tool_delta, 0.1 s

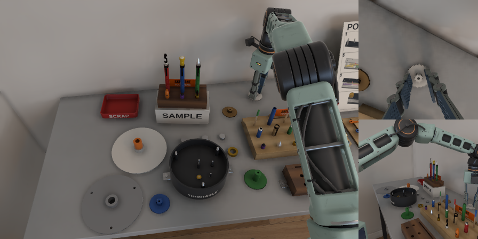R 275 668 713, 0 100 1, 67 0 75, 30. Base. Camera 695, -1 76 65, 100 2 0

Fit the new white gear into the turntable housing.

R500500500500500500470
